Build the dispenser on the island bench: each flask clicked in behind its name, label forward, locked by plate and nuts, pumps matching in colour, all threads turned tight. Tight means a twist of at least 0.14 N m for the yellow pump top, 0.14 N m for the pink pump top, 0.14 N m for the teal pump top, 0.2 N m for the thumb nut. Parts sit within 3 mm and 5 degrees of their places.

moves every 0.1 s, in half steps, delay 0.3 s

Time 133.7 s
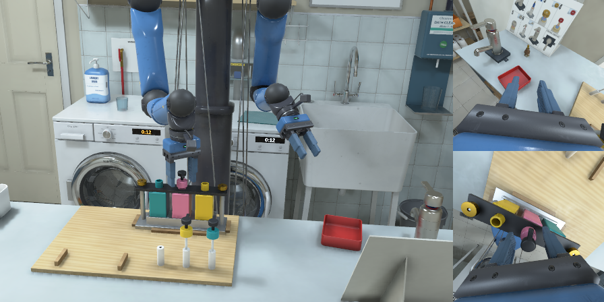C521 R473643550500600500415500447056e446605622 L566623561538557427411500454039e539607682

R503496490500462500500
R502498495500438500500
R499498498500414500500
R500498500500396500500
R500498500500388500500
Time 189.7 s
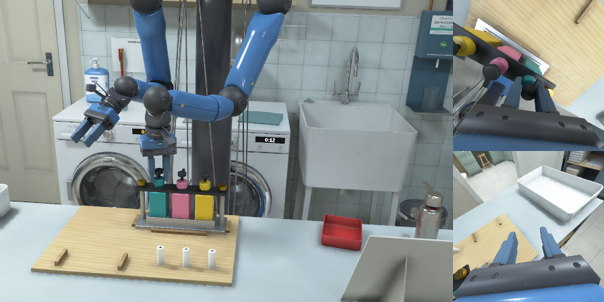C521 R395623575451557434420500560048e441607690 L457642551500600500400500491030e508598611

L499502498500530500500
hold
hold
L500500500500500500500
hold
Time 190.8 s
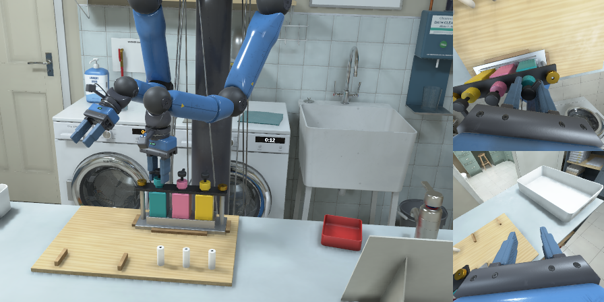C521 R395623575451557434420500560048e441607690 L457642551500600500413500549030e508598610

L500500500
hold
hold
L497498497500494500500
L491498493500486500500
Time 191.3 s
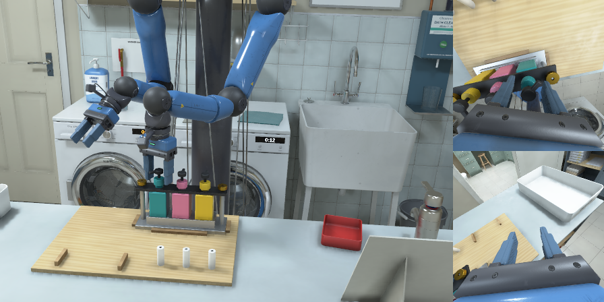C521 R395623575451557434420500560048e441607690 L457642551500600500413500548056e508598610

L491500493498466501500
L494500496498442501500
L497500499500418500500
L500498500501398502500
L500498500500388500500
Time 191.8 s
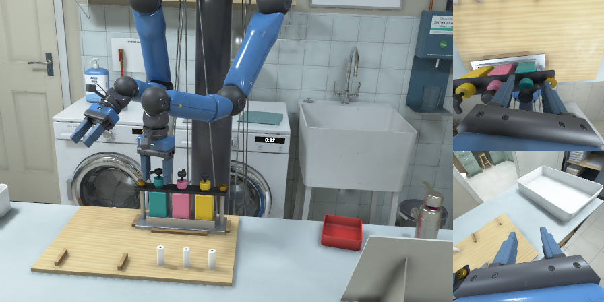C521 R395623575451557434420500560048e441607690 L455642550500600500403500524056e507597610

L500500500500388500500
L500500500500388500500
L500500500500386500500
L500500500500386500500
L500500500500386500500
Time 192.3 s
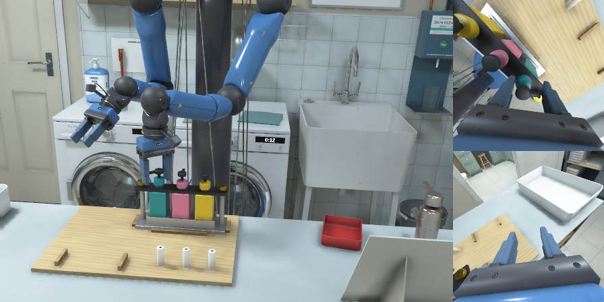C521 R395623575451557434420500560048e441607690 L455642550500600500422500437056e507597609

L501500502500386500500
L501498502500386500500
L500498500500386500500
L500498500500388500500
L500500500500388500500
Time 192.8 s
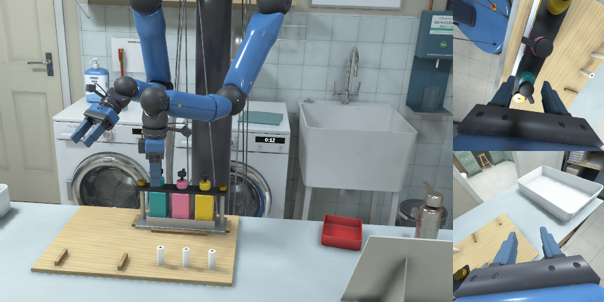C521 R395623575451557434420500560048e441607690 L455642550500600500530500405056e507597610

L500500500500386500500
L500500500500386500500
L503500501500386500500
L503500501500386500500
L500500500500386500500
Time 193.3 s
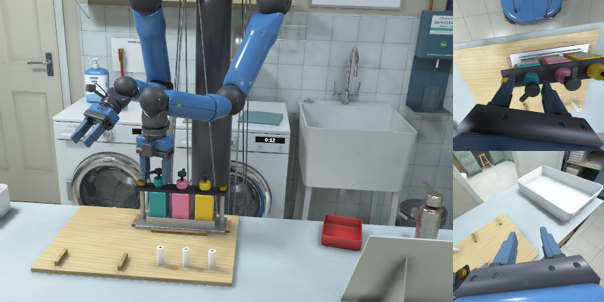C521 R395623575451557434420500560048e441607690 L455642550501600500596499471056e507597609

L500500500500386500500
L500500500500388500500
L500500500500388500500
L500498500498386501500
L501498502498386501500
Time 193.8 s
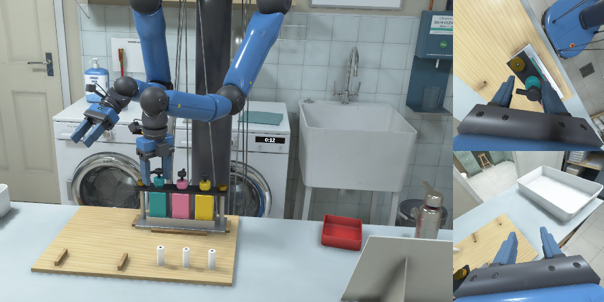C521 R395623575451557434420500560048e441607690 L455642550501600501570499572056e507596609

L503500503500386500500
L507500506500396500500
L509500507500410500500
L507500506500442500500
L503500501500478500500
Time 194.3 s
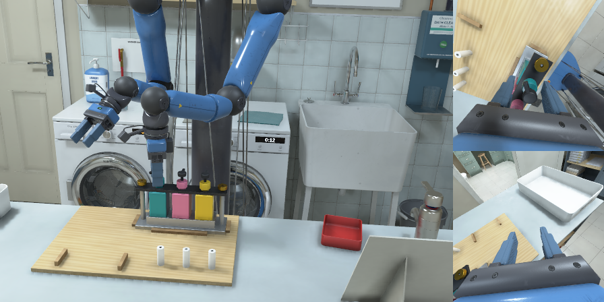C521 R395623575451557434420500560048e441607690 L456642550500600500462500593056e508597610

L500500500
hold
L498500501500500500460
L500500500500500500460
L500500500500502500460
L500498500500500500460
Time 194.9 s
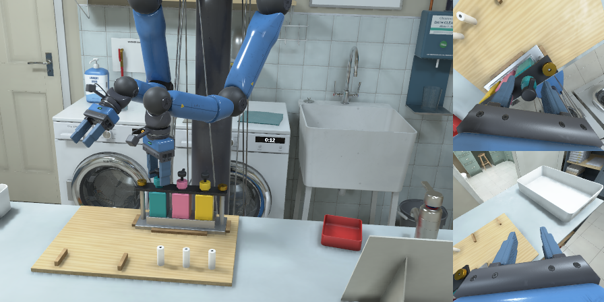C521 R395623575451557434420500560048e441607690 L457642551500600500439500579056e508598610

L501498502500500500463
hold
L500498500500502500500
L500500500500528500500
L501500502498560501500
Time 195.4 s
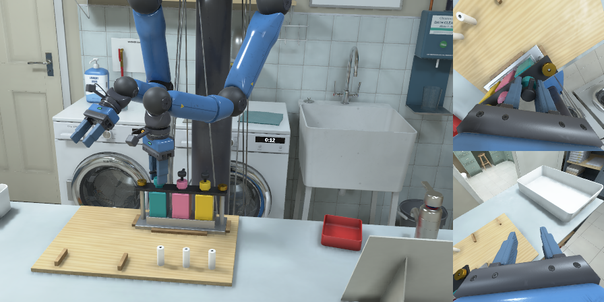C521 R395623575451557434420500560048e441607690 L457642551500600500440500580030e508598610

L501500502498584501500
L500500500500598500500
L502500499500604500500
L502500499500606500500
L502500499500606500500
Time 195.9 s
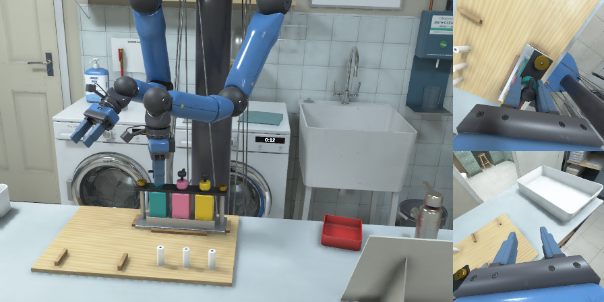C521 R395623575451557434420500560048e441607690 L457642551500600500485500599030e508598611

L502500499500606500500
L502500499500606500500
L501500497500606500500
L501500497500606500500
L499500498498606501500
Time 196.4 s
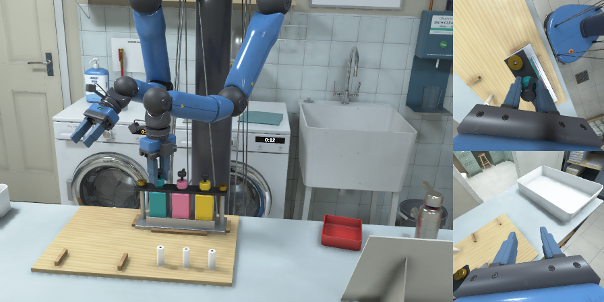C521 R395623575451557434420500560048e441607690 L457642551500600501576500565030e508598611

L499500498498606501500
L499500498500606500500
L499500498500606500500
L499500498500606500500
L499500498500606500500
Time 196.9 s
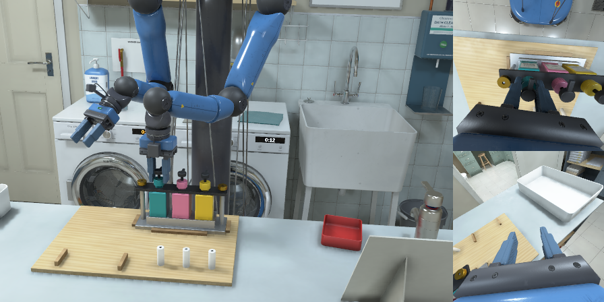C521 R395623575451557434420500560048e441607690 L457643551500600500596500471030e508598611

L497500499500606500500
L497500499500606500500
L497500499500606500500
L497500499500606500500
L497500499500606500500
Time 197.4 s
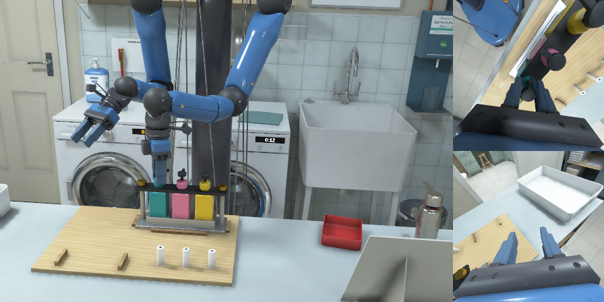C521 R395623575451557434420500560048e441607690 L457643551501600500516500401030e508598611

L497500499500606500500
L498500501500606500500
L498500501500606500500
L498500501500606500500
L498500501500606500500
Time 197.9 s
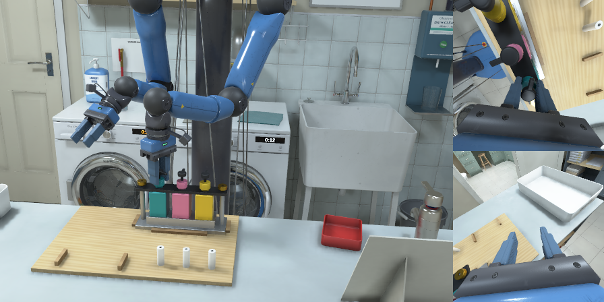C521 R395623575451557434420500560048e441607690 L457643551500600499425500434030e509598611

L498500501500606500500
L499500503500598500500
L499500503500584500500
L499500503500554500500
hold
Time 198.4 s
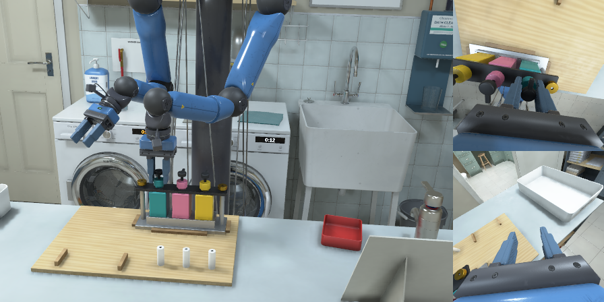C521 R395623575451557434420500560048e441607690 L457643551500600500402500518030e509598611

hold
L501500502500500500526
hold
hold
hold
hold
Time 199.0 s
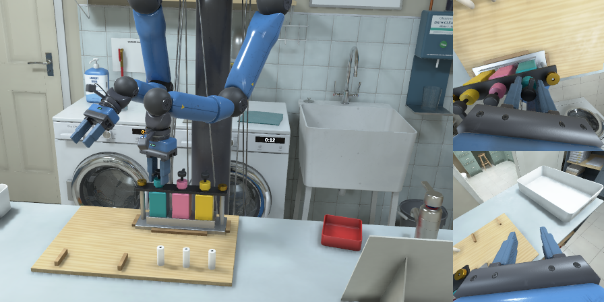C521 R395623575451557434420500560048e441607690 L457643551499600500413500549030e509598611

hold
hold
L493496498500494500500
L493494492500486500500
L491492488500466500500
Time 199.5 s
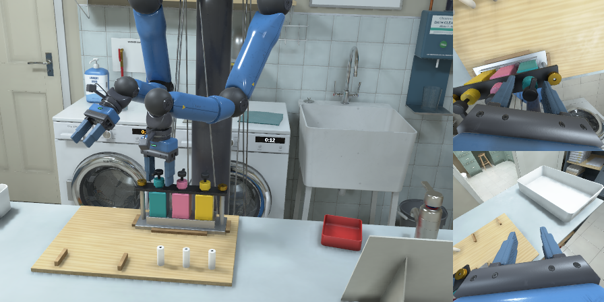C521 R395623575451557434420500560048e441607690 L458643551500600500412500548055e509598611

L488492485499442503500
L493498492499418503500
L499500496500398500500
L502498499500388500500
L503498501498386501500
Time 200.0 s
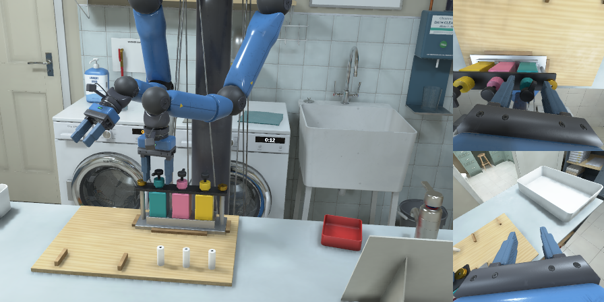C521 R395623575451557434420500560048e441607690 L456642549500600500401500517056e507597609

L501500504500386500500
L501500502500386500500
L499498498500386500500
L499500498500386500500
L500500500500386500500
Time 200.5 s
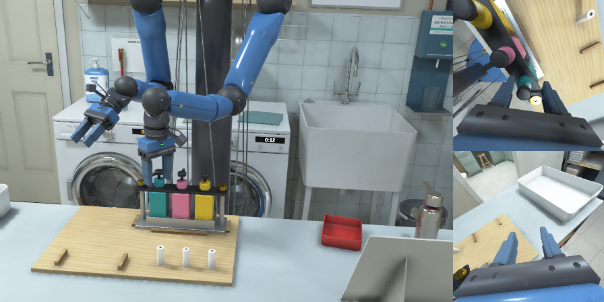C521 R395623575451557434420500560048e441607690 L456642549500600500447500416056e507597609

L501500502500388500500
L501500504500388500500
L502500506500386500500
L503500507500396500500
L504502509500410500500
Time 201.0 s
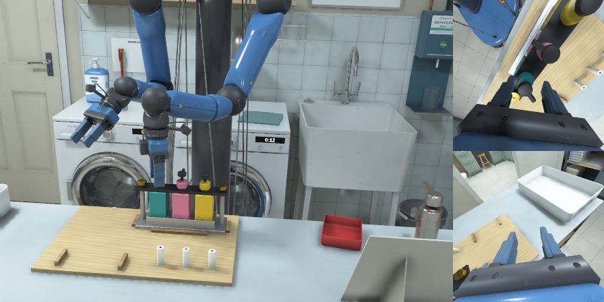C521 R395623575451557434420500560048e441607690 L456642549501600500540500408056e507597609

L503502507500442500500
hold
hold
L500500500500500500460
L500500500500500500460
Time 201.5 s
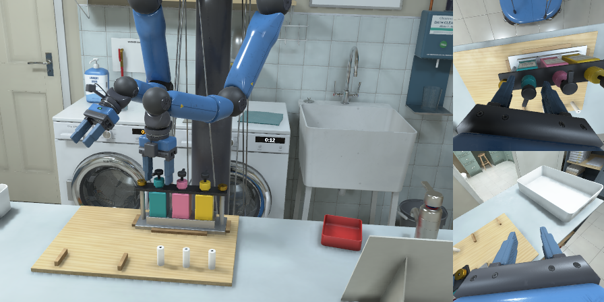C521 R395623575451557434420500560048e441607690 L457642551501600500593499462056e508598611

L500498500500500500460
hold
L500500500500500500460
L500500500501500502490
L500500500500502500490
L500500500500526500490
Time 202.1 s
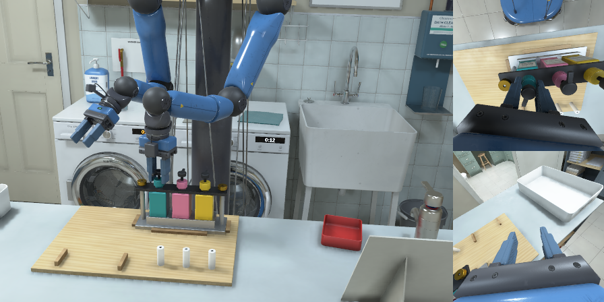C521 R395623575451557434420500560048e441607690 L457642551501600500593499462030e508598610

L500500500501558502500
L500502500500580500500
L500502500500592500500
L500502500501598502500
L500502500500600500500
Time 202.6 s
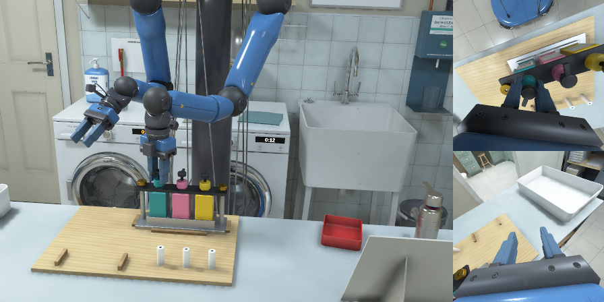C521 R395623575451557434420500560048e441607690 L457642551500600500578500437030e508598611

L500502500500600500500
L502502499500600500500
L502502499500600500500
L502502499500600500500
L502502499500600500500
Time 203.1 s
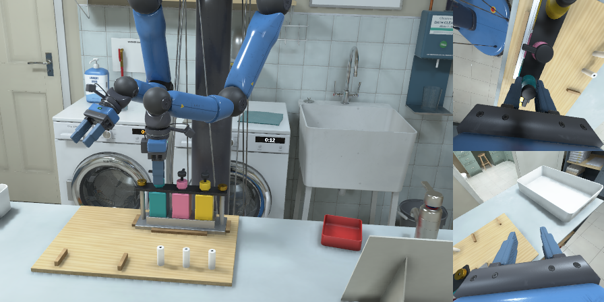C521 R395623575451557434420500560048e441607690 L457642551500600500495500400030e508598611

L502502499500600500500
L502502499499592498500
L501502497499580498500
L501502497500562500500
L501500497500544500500
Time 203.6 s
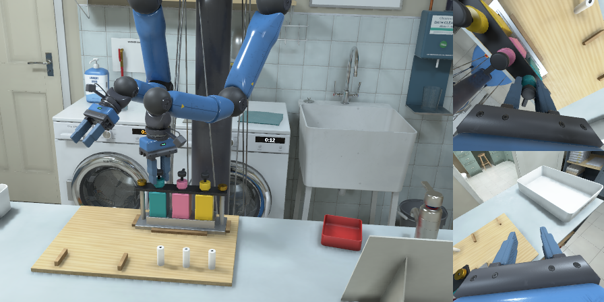C521 R395623575451557434420500560048e441607690 L457643551500600500412500452030e509598611

L501500497499536498500
L499500498500534500500
L499500498500534500500
L501500497499532498500
L500500500500524500500
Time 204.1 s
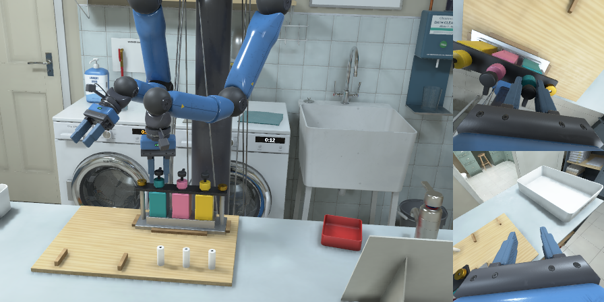C521 R395623575451557434420500560048e441607690 L457643551500600500400500492030e509598611

L500500500500512500500
hold
hold
L500500500500502500515
hold
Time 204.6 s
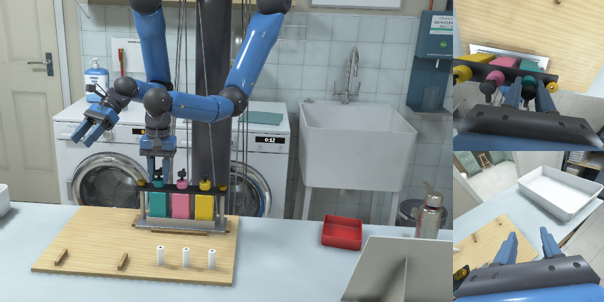C521 R395623575451557434420500560048e441607690 L457643551500600500400500510030e508598611

hold
L500498500
L500498500500502500500
L500498500
L500492500496500500500
L499482498492500501500
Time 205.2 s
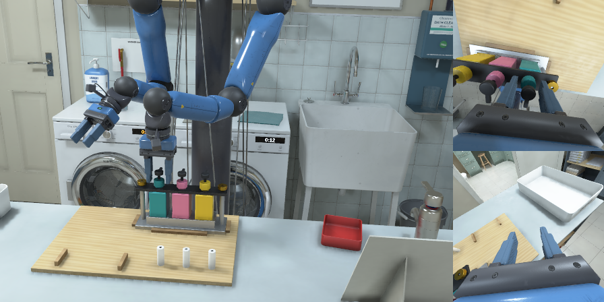C521 R395623575451557434420500560048e441607690 L457643551500600500401500510045e508598611

L501468497485500501500
L502454495478498500500
L511440496474494499500
L523434498473492497500
L545440500474488495500
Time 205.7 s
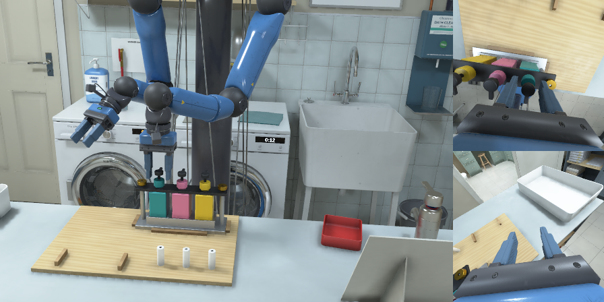C521 R395623575451557434420500560048e441607690 L457639551499600494401500511045e509599612

L568454504476486494500
L593472507480484493500
L609486510480482493500
L618494510480482493500
L621498513480484493500
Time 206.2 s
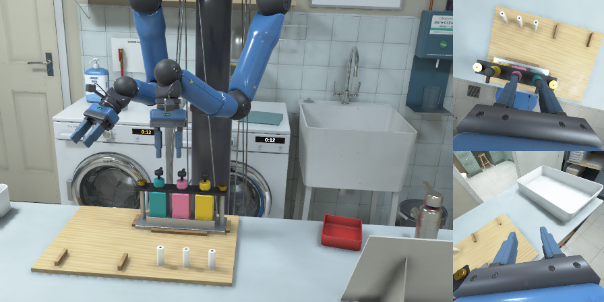C521 R395623575451557434420500560048e441607690 L467623550504595470400505502045e513604619

L623498513480484493500
L623498513480484493500
L621498513481484495500
L623498513479484495500
L623498513478486493500
